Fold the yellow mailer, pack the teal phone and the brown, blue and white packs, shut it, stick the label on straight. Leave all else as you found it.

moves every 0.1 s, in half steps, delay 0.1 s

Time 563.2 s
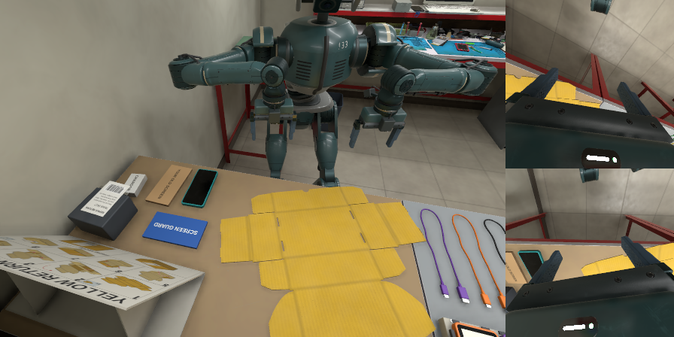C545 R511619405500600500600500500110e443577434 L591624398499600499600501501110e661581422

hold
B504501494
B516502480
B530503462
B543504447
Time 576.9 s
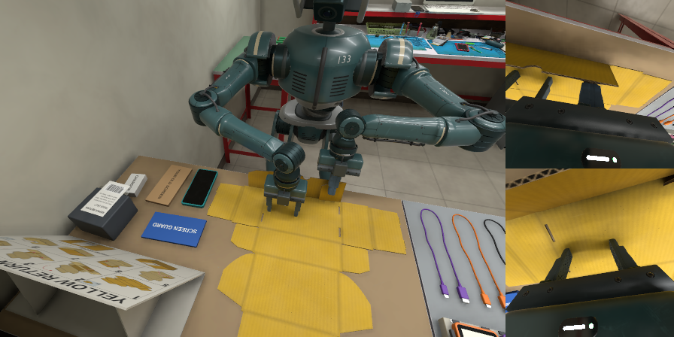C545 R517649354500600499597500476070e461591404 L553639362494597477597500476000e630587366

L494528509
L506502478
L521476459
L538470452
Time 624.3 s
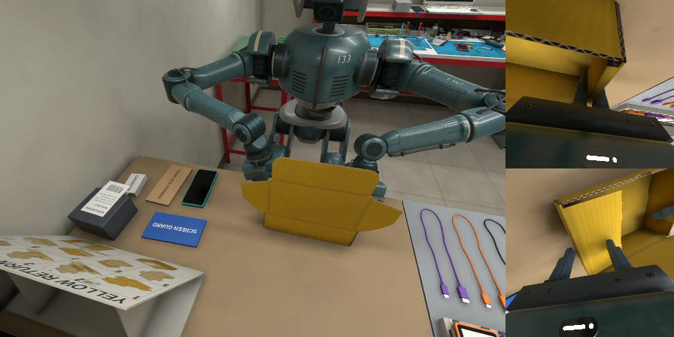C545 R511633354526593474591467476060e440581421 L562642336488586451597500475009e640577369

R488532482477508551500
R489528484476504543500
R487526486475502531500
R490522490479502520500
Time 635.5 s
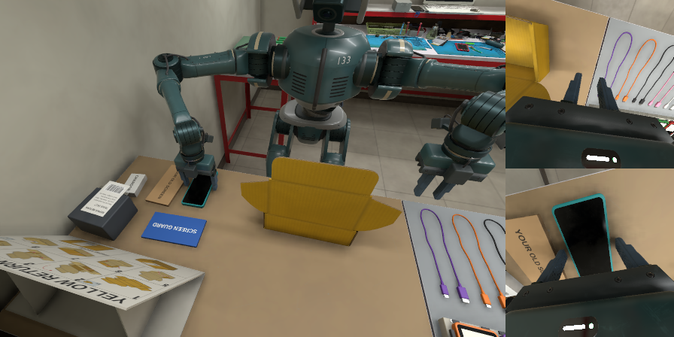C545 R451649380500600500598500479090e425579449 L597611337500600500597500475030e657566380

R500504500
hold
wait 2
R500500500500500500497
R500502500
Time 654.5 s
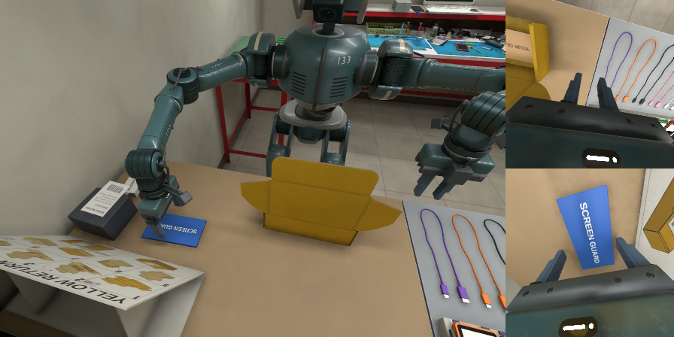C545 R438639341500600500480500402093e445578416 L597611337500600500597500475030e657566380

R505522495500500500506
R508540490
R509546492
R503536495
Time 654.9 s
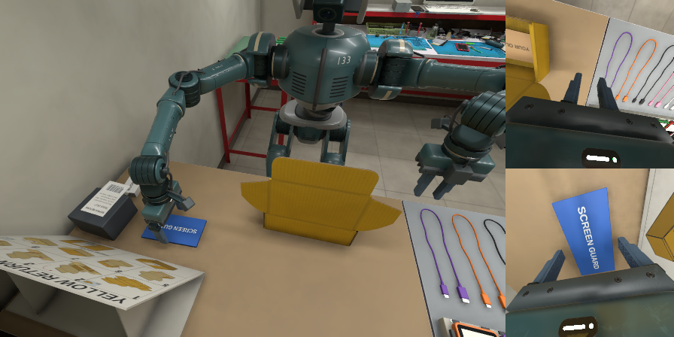C545 R439644340500600500480500402099e446580415 L597611337500600500597500475030e657566380

R500528500
R500520500
R500512500
hold
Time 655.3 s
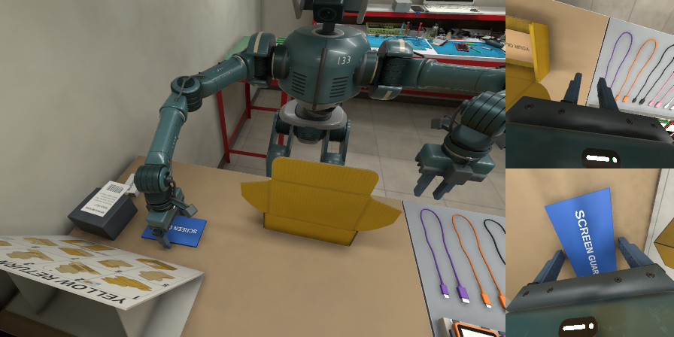C545 R439649340500600500479500402099e447584414 L597611337500600500597500475030e657566380

hold
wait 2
R500500500502500500497
R500498500
R500498500500500500497
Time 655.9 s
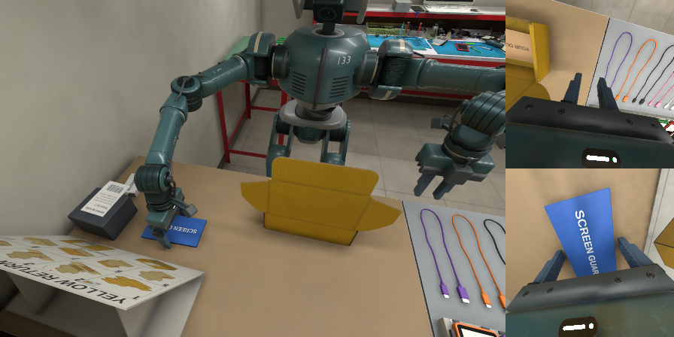C545 R439649340500600500479500402096e447584414 L597611337500600500597500475030e657566380

hold
R500498500500500500497
hold
R500500500500500500497
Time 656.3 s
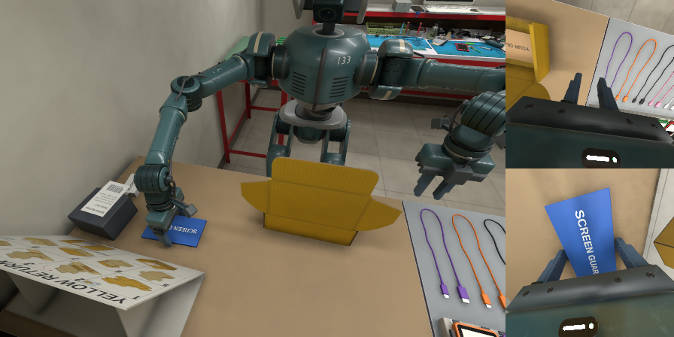C545 R439649340500600500479500402090e447584414 L597611337500600500597500475030e657566380

R500500500
R500500500500500500497
hold
hold
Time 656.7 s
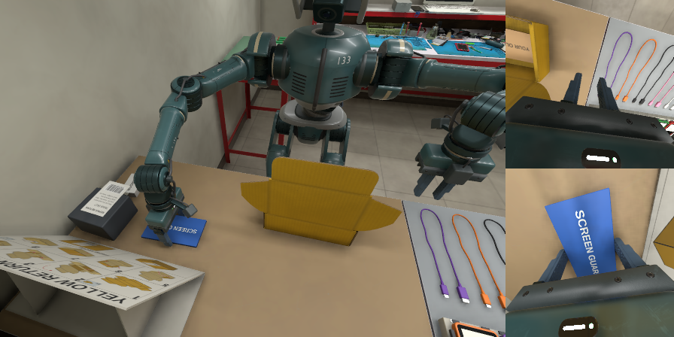C545 R439649340500600500479500402086e447584414 L597611337500600500597500475030e657566380

R500448500500500500497
R502398502e493442507
R515374513
R533390534500502500500
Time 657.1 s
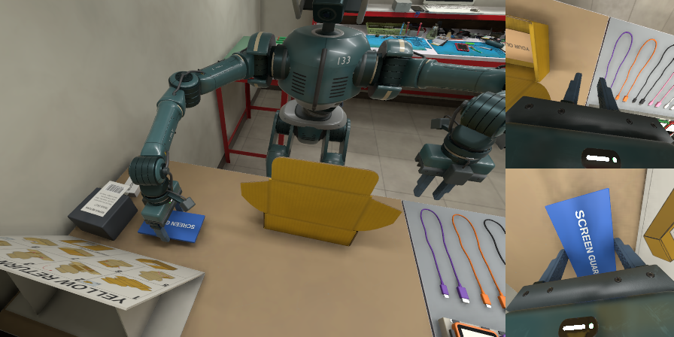C545 R439639340500600500480500402085e446578415 L597611337500600500597500475030e657566380

R556424556
R574458575500504498500
R584478588
R589484591500504498500
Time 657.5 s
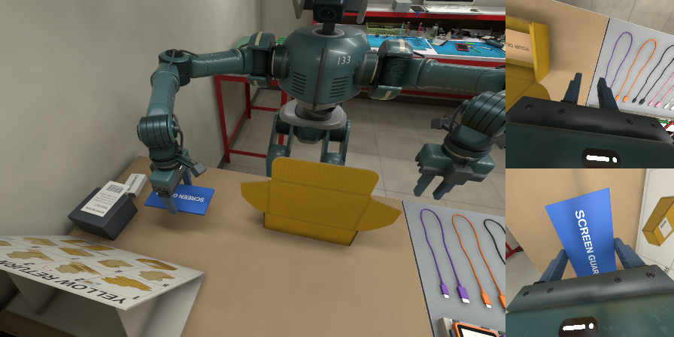C545 R450622351499600500478499402085e438568425 L597611337500600500597500475030e657566380

R598486585
R605488571502504498500
R617492538e517480480
R625498504
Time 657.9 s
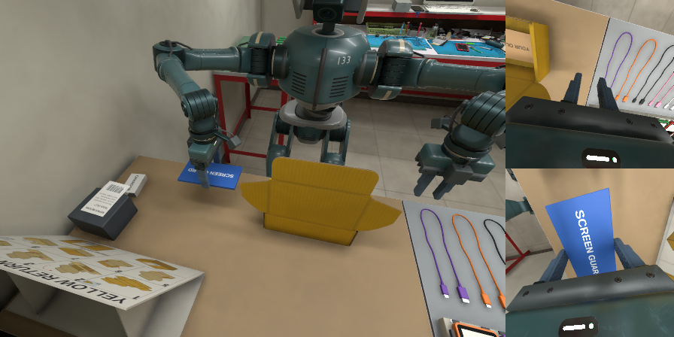C545 R469619368499600499476499403085e433566434 L597611337500600500597500475030e657566380

R628502477
R628502467500502498500
R627502463500502498500
R625504464e585490424
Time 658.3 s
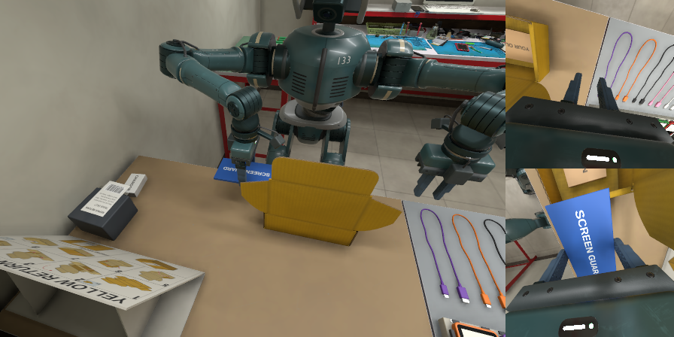C545 R495619366499600500475500403085e444562421 L597611337500600500597500475030e657566380

R623506462e594492429
R623508460e600496436
R620518454
R611528452
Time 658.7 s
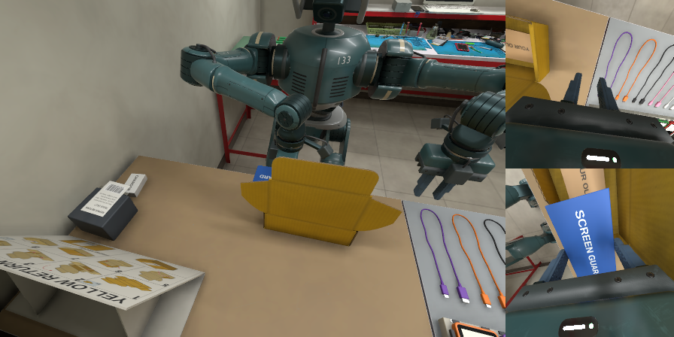C545 R520620358500600500475500403085e463561406 L597611337500600500597500475030e657566380

R571522468
R528508486
hold
hold
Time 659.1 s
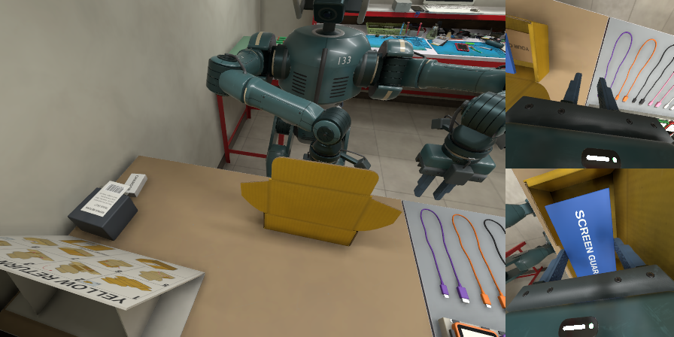C545 R536624351500600501474500403085e478564398 L597611337500600500597500475030e657566380

hold
R500532498
R498562498
R498578498
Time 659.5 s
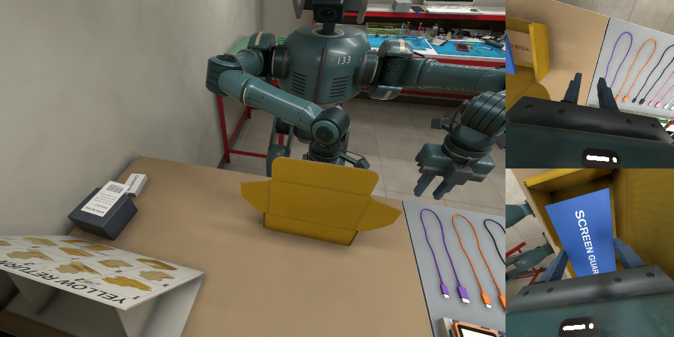C545 R536626351500600500474500403085e478565398 L597610337500600500597500475030e657566380

R500572498
R500556500
R500538500
R500522500
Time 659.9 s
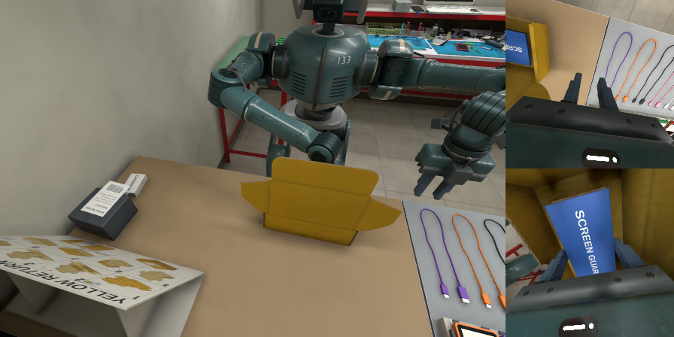C545 R536641351500600500474500403085e478572397 L597611337500600500597500475030e657566380

R500514500
hold
hold
hold
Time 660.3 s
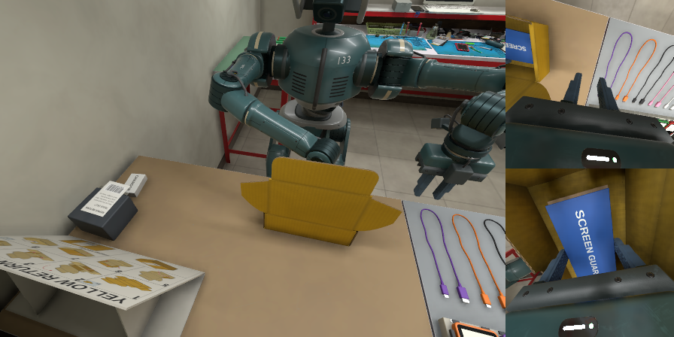C545 R536644351500600500474500403085e478574396 L597611337500600500597500475030e657566380

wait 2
R500502498500500500510
R500500498
R500496500
R500482500
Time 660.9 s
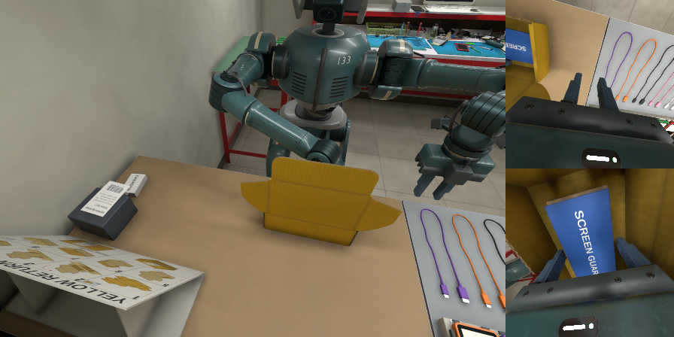C545 R536644350500600501474501403095e479574396 L597611337500600500597500475030e657566380

R498438500
R490396502500502500500
R463388511500506500500
R433412523500510500500
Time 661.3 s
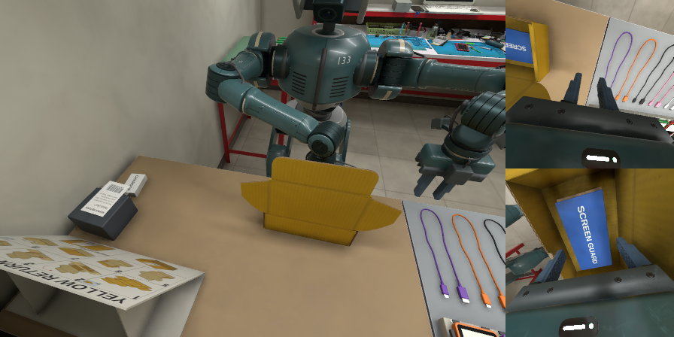C545 R534629351500600500474500404095e477568398 L597611337500600500597500475030e657566380

R401448533500516500500
R382478541500518500500e401480558
R374494545500520500500e399488568
R375498547502520500500
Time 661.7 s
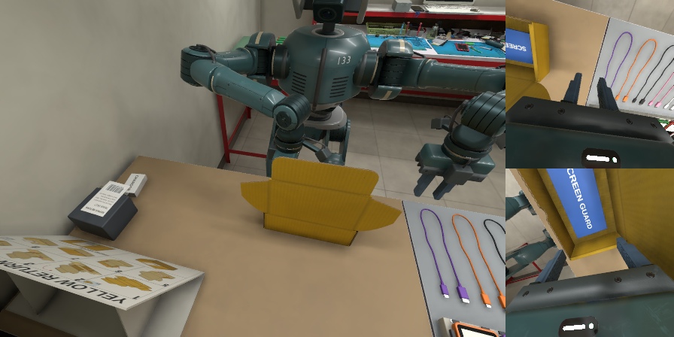C545 R513619358500600499463499407095e460561407 L597611337500600500597500475030e657566380

R375496547502520502500
R374498545502520502500
R374498545500520502500
R374498543500522502500e436512590
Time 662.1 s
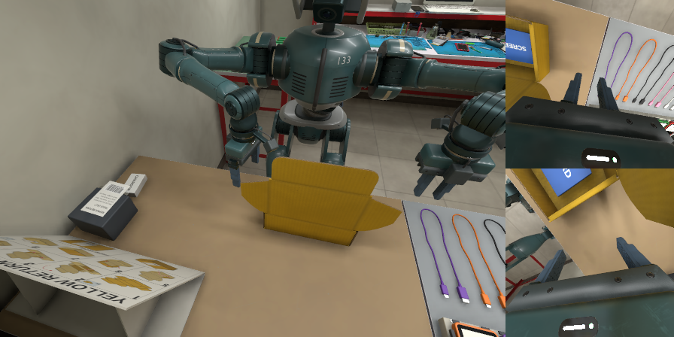C545 R487619368500600500450500413095e442562424 L597611337500600500597500475030e657566380

R371498537500530502500e448508588
R369502529502538500500
R368504523502544500500
R367506520500550502500
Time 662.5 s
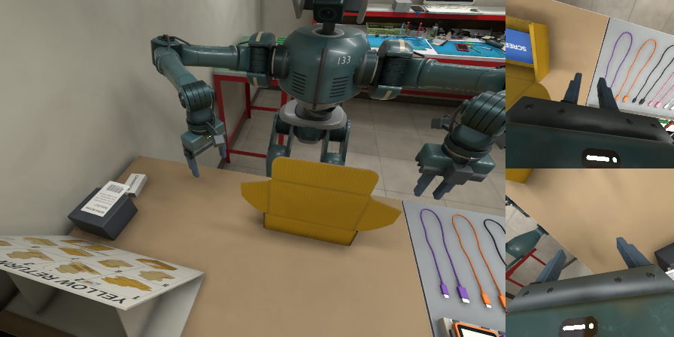C545 R461619375501600500431500427095e430564442 L597611337500600500597500475030e657566380

R367506516500554502500
R369506515500554502500
R369506515500554502500e491508528
R367506516500554502500e495502517
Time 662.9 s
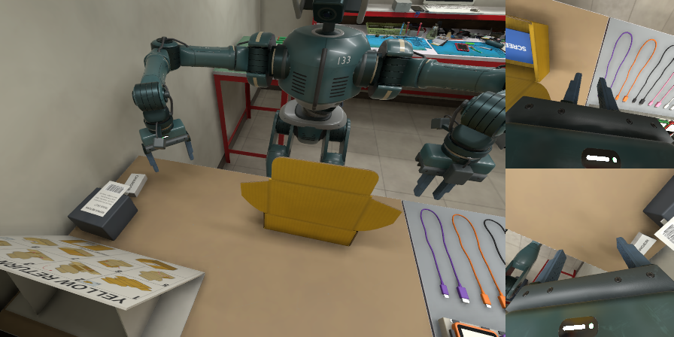C545 R433620379501600500409500458095e426569452 L597611337500600500597500475030e657566380

R367506516500556502500
R370508515500554502500
R380520513500550502500
R396538512500542502500
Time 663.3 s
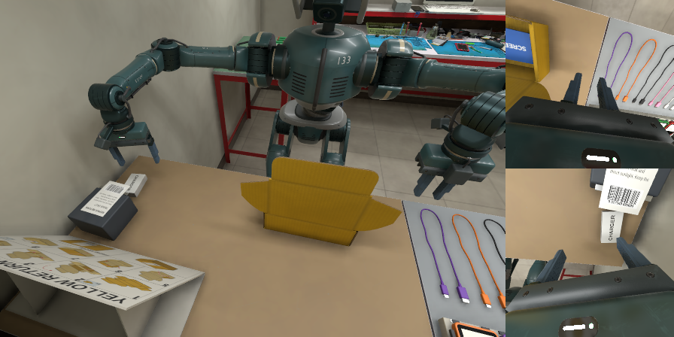C545 R406622382501600500400501496095e425570455 L597611337500600500597500475030e657566380

R434562507500526502500
R472574501498510502500
R495554497498502502500
hold
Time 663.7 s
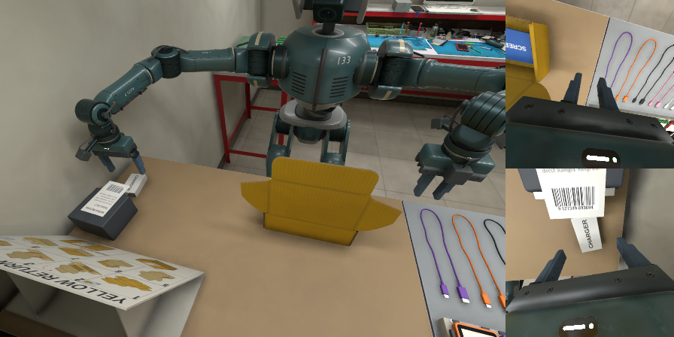C545 R394634383501600500401500513095e425574451 L597611337500600500597500475030e657566380

hold
hold
hold
R501510496500498500471
R503522493
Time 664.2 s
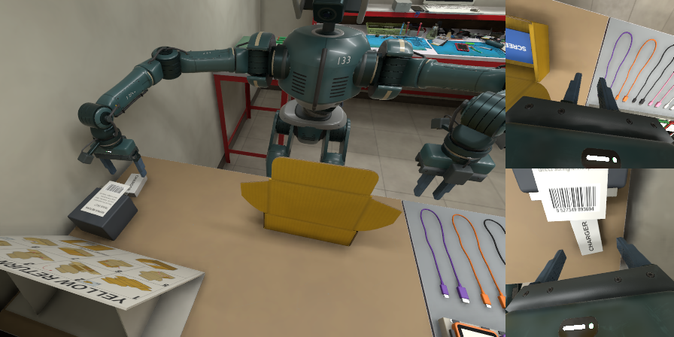C545 R394635383500600500401500513095e425575451 L597611337500600500597500475030e657566380

R504528489
R502526489
R501532494
R500538500
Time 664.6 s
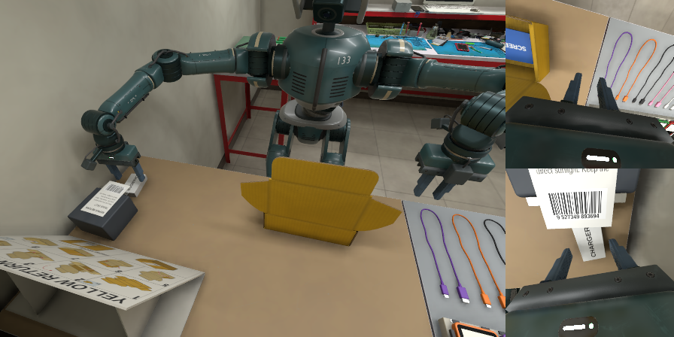C545 R395640381500600500401500512065e426577449 L597611337500600500597500475030e657566380

R500538500
R500530500500498500500
R500516500
hold
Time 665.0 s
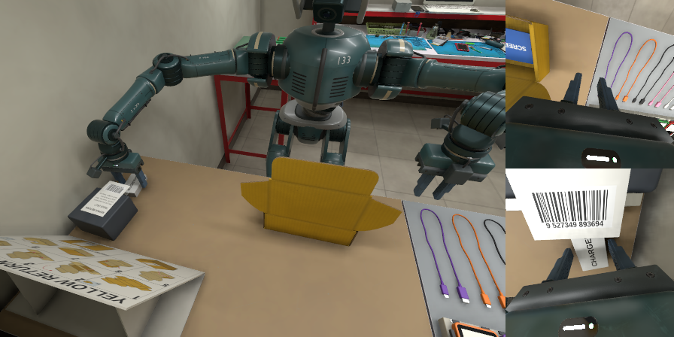C545 R395647381500600500401500512066e426579448 L597611337500600500597500475030e657566380

R500500500
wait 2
R500500500500500500497
hold
R500500500500500500497
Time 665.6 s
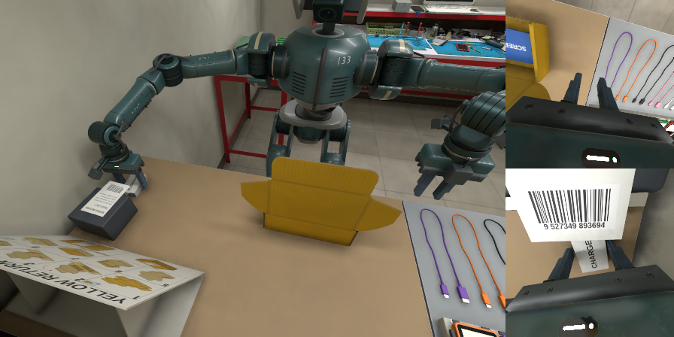C545 R395648381500600500401500512063e426579448 L597611337500600500597500475030e657566380

hold
R500500500500500500497
hold
R500500500500500500497
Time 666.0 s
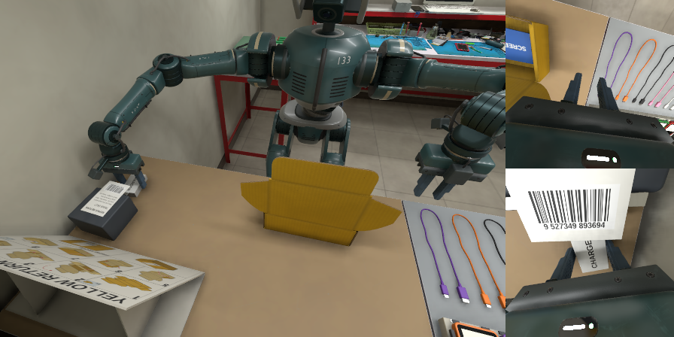C545 R395648381500600500401500512056e426579448 L597611337500600500597500475030e657566380

hold
R500500500500500500497
hold
hold
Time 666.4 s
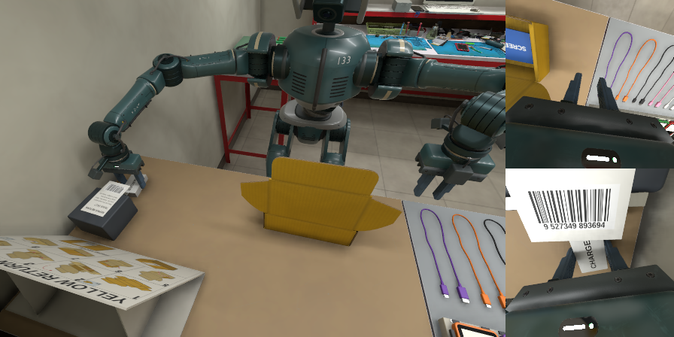C545 R395648381500600500401500512051e426579448 L597611337500600500597500475030e657566380

R500500500500500500497
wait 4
R504464511
R510426518e492468532
R516392517500498500500e494458534
R528386507500492500500
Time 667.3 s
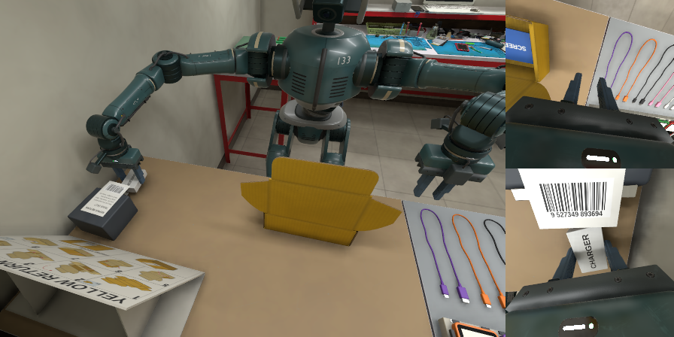C545 R396641383500600500401500512051e425577452 L597611337500600500597500475030e657565380

R564412492500476500500
R604448482500458500500
R628476477502448498500
R635488474502446498500
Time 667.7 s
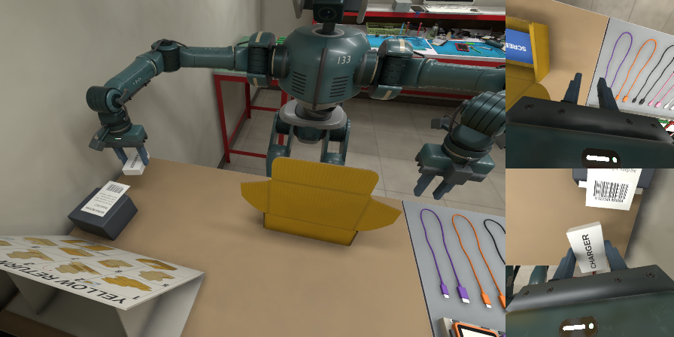C545 R408623383499600500400499495051e424571456 L597611337500600500597500475030e657565380

R637494473502444498500e508484478
R640494475500444498500e512482465
R638494475500444498500e514482459
R638494475500444498500e519484450
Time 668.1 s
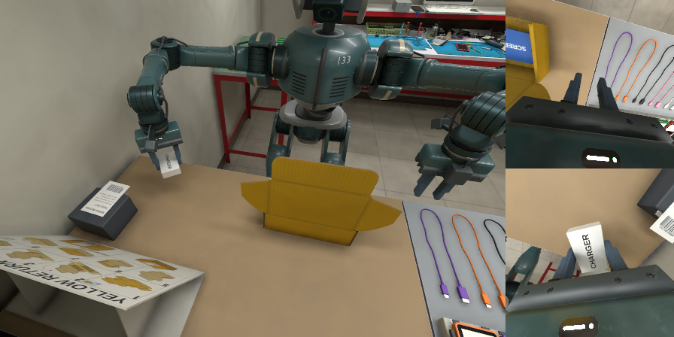C545 R436621378499600500410499457051e426568452 L597611337500600500597500475030e657566380

R638494475500444498500e525482440
R638494475502446498500e533480430
R637496473502452498500
R635496470500456498500
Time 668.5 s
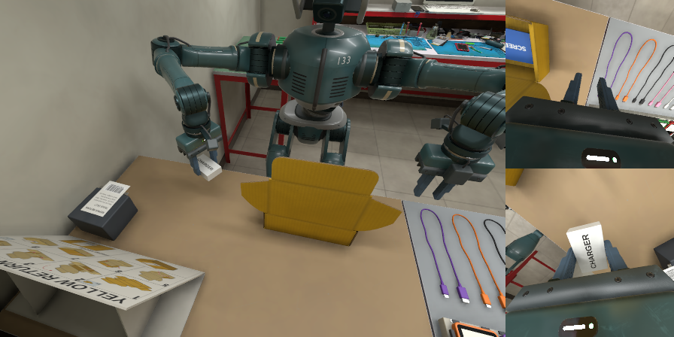C545 R465619373500600500434500425051e431564440 L597611337500600500597500475030e657566380

R634498466500464498500
R633500462500470498500
R633504462500476500500e579488415
R631504460500476500500e588490420
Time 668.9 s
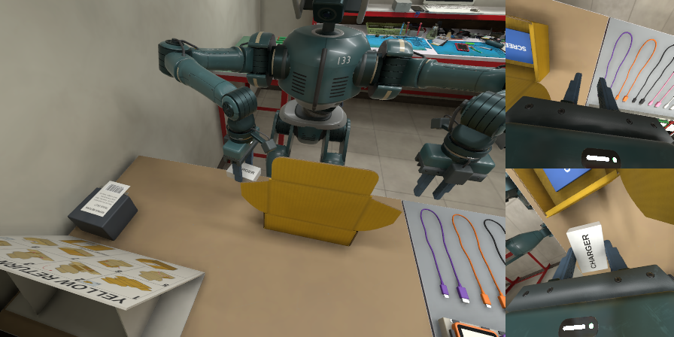C545 R492619366500600500457500410051e443562422 L597611337500600500597500475030e657566380

R630504458498478500500e595498425
R630508458498480498500e601506432
R628518455500488498500e608512438
R618526457500494498500
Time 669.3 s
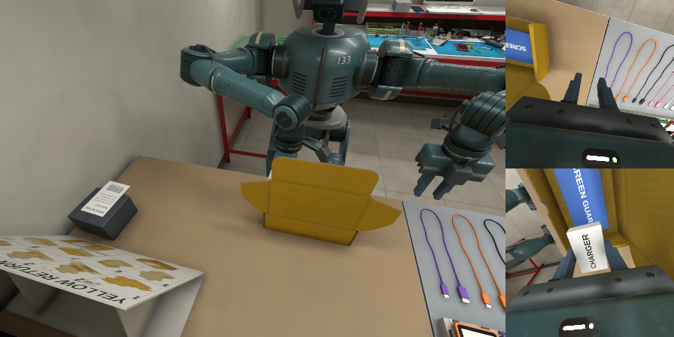C545 R520620357499600500472500404051e463561406 L597611337500600500597500475030e657566380

R574520471
R526508489
hold
hold
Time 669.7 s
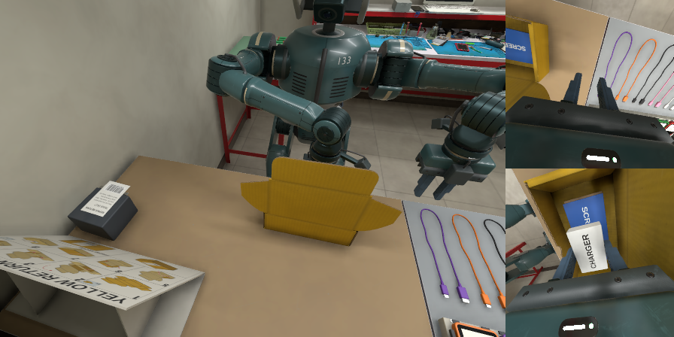C545 R536624351500600500474500403051e478564398 L597611337500600500597500475030e657566380

hold
hold
hold
R500522498
R499546496
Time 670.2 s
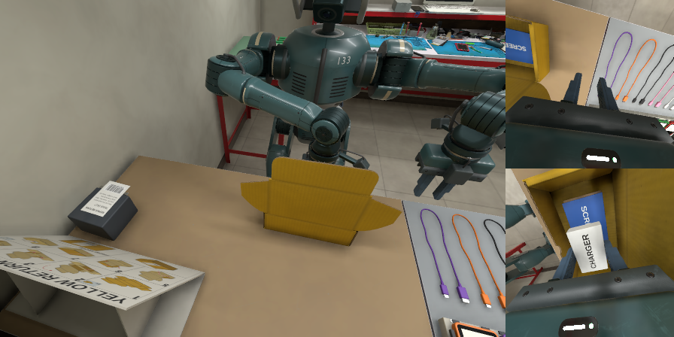C545 R536624351500600500474500403051e478564398 L597611337500600500597500475030e657566380

R499562496
R500558498
R500548500
R500534500
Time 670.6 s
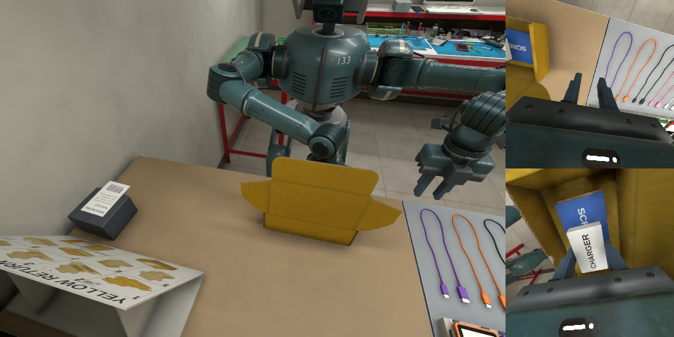C545 R536635350500600500474500403051e478570397 L597611337500600500597500475030e657566380

R500522500
R498516500
hold
hold
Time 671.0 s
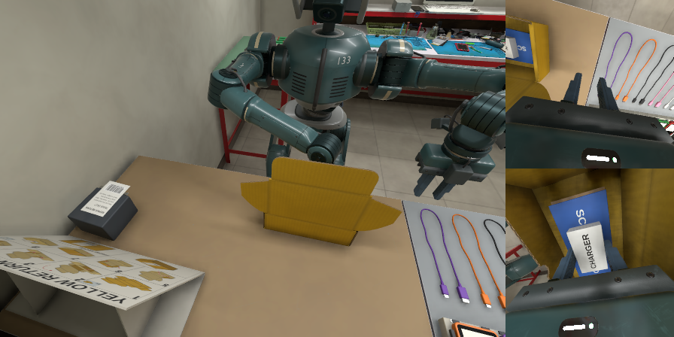C545 R536640350500600500474500403051e478572397 L597610337500600500597500475030e657566380

hold
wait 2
R498506500502500500510 L491468494501500504470
R498504500 L482436489502500508500
R500500500 L475418487502500512500
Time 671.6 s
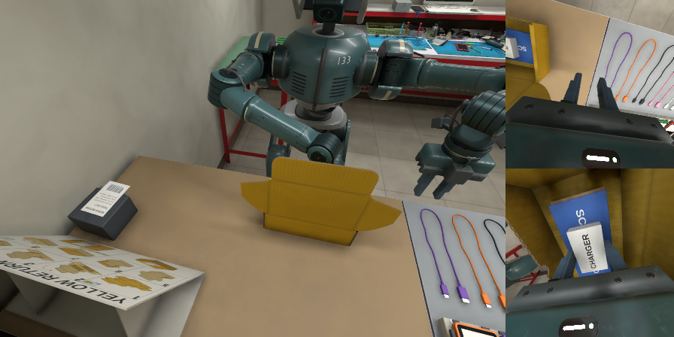C545 R536640350500600500474500403053e478572397 L597609336499600500597501475030e656565380

R500484500 L477420488502500512500
R500438500498498500500 L475420487504500511500
R492396502498494500500 L471422485504500511500e468466492
R467388510491480496500 L465428486502500512500
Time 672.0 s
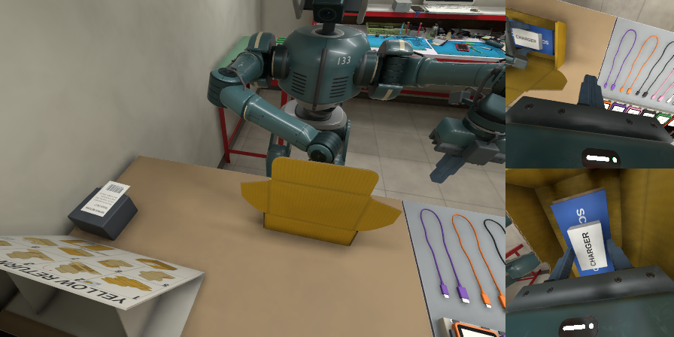C545 R535636350500600500474500403061e478570397 L592592334491600503596510475000e651560378

R439412522486462490500 L459434486502500512500
R416446530481448487500 L446444484503500514500
R407472534479440488500 L434456484503500514500
R405486535477438486500 L428470483502500512500
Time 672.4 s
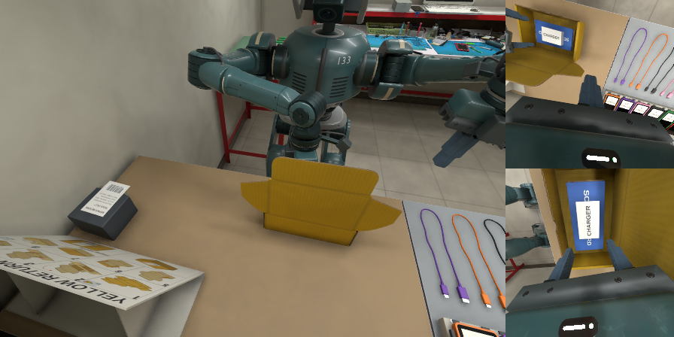C545 R525617355507599491498491400061e462562406 L583578331481598505595519475000e643554375

R405488535477438486500e390524595 L422482485502500512500
R405490535477440486500 L418490485502500512500
R406488532477440488500 L418492487502500512500
R410488521477438488500 L417496494502500510500
